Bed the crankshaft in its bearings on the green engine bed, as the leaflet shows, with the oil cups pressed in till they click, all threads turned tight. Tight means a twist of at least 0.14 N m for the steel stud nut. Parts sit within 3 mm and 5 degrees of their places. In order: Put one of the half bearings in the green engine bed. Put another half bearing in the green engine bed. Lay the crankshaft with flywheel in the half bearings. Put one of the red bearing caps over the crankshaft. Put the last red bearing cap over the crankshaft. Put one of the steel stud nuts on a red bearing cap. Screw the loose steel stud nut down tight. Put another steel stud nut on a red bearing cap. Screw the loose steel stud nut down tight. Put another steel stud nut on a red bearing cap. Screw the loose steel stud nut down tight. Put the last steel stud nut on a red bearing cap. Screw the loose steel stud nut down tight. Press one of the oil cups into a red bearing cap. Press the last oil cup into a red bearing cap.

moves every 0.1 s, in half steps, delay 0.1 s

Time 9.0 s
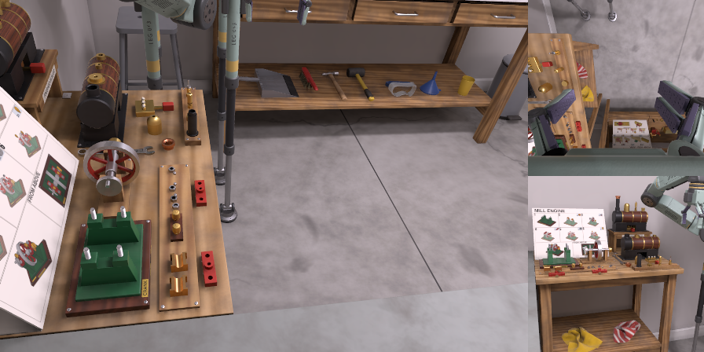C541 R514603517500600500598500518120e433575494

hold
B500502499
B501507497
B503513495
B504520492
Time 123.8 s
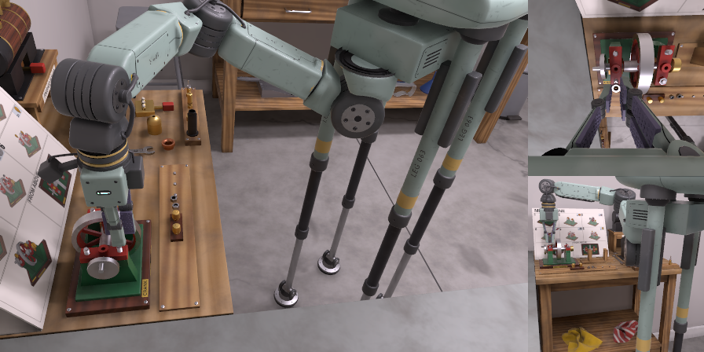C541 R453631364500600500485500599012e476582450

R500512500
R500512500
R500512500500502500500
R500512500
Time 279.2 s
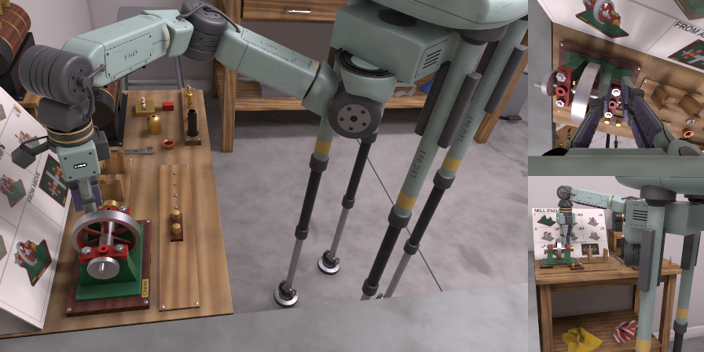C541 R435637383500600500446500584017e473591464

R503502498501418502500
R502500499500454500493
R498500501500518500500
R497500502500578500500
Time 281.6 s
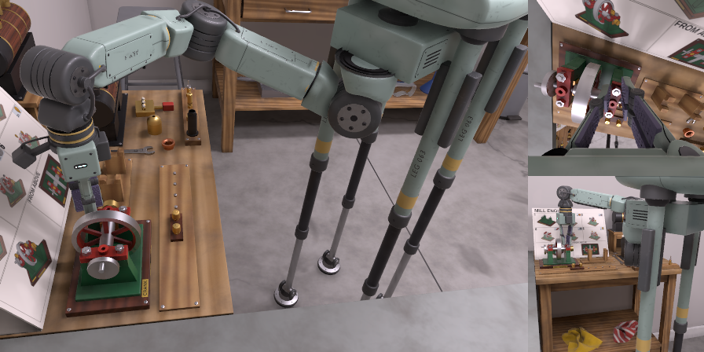C541 R435637382500600500438500578017e473592463

R503500498500416500500
R502500499500454500493
R500500500500518500500
R498500501500578500500
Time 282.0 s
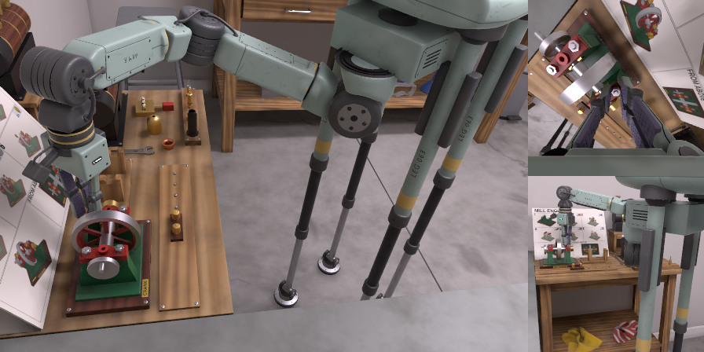C541 R436637382500600500417500555014e472593463

R497500502500610500500
R497498502500610500496
R497498502500586500500e503492501
R498498501501546502510
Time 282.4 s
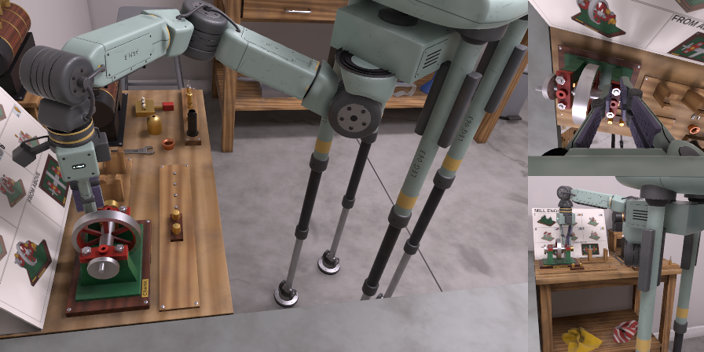C541 R435637383501600500474500596013e473590464

R497498499501482502504
R499500498500422500500
R502502496500394500500
R502500496500394500493
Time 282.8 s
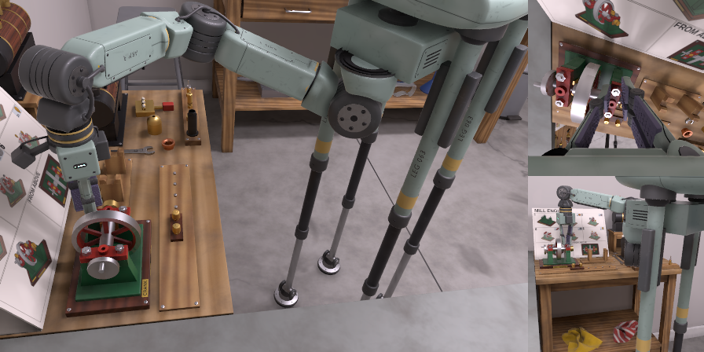C541 R435637383500600500447500585017e473591463

R503500498500424500500
R502500499500460500500
hold
R500500500500496500496
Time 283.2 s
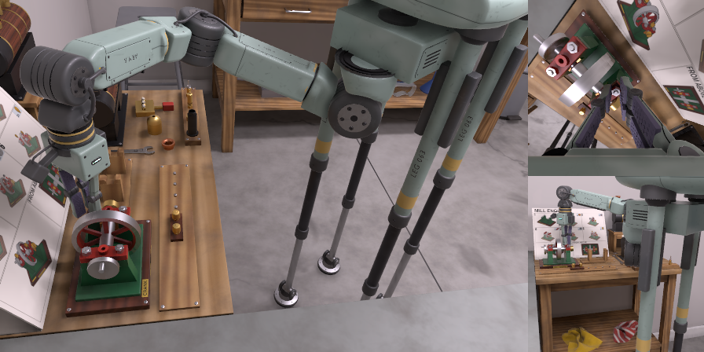C541 R436637382500600500414500551013e472594463

hold
hold
R500500500500502500510
R500500500500502500504
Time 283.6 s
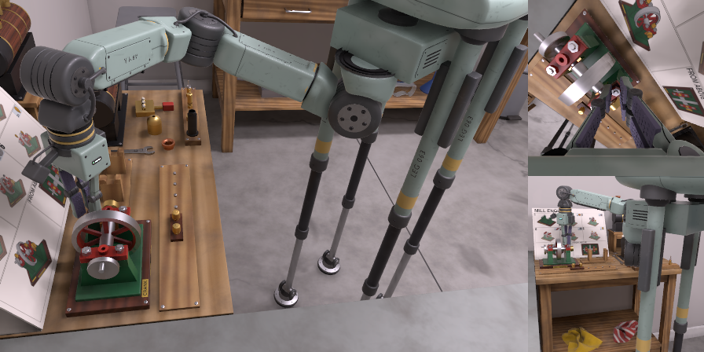C541 R436637382500600500414500550013e472594463

hold
hold
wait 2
R500500500500498500500
hold
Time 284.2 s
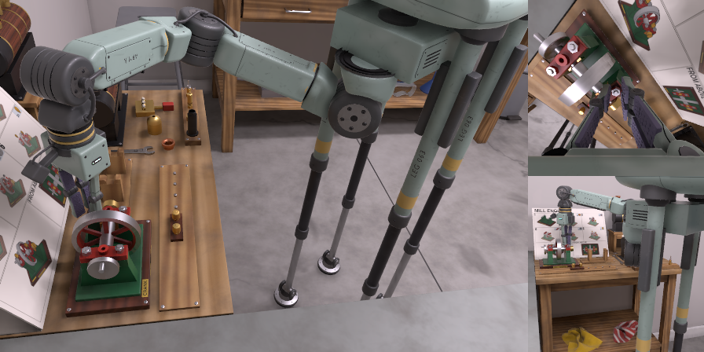C541 R436637382500600500414500550017e472594463

R499500498500498500500
hold
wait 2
R500500500500500500483
hold
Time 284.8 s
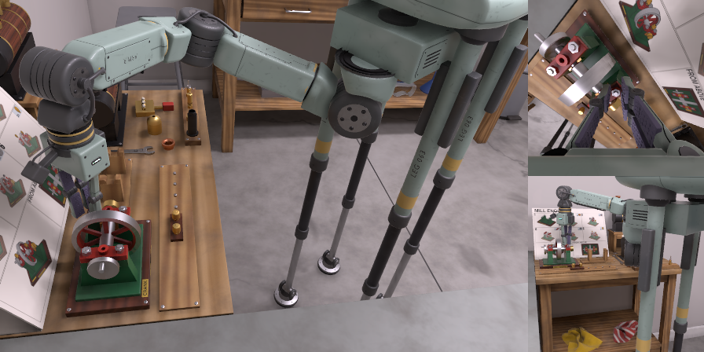C541 R435637382500600500413500550017e472594463

hold
hold
hold
hold
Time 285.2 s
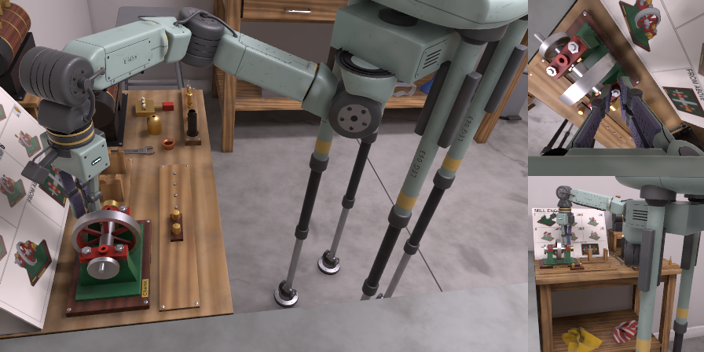C541 R435637382500600500413500550013e472594463

hold
hold
R500500500500504500500
R500500500500510500500
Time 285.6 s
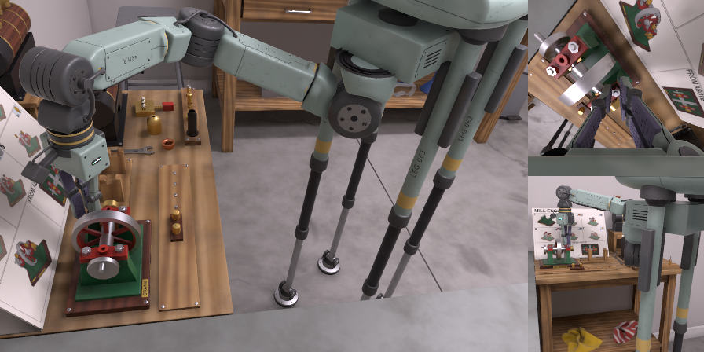C541 R435637382500600500413500550012e472594463

R501500502500514500500
R501500502500514500500
R500500500500514500500
R500500500500516500500
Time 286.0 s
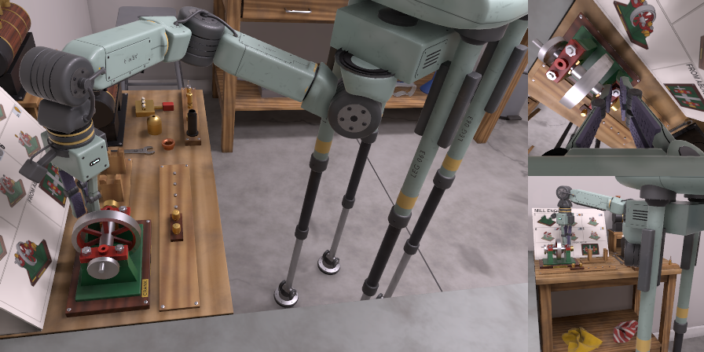C541 R435637382500600500417500556012e472593463

R500500500500514500500
R501500502500510500500
R501500502500508500500
R500500500500506500500
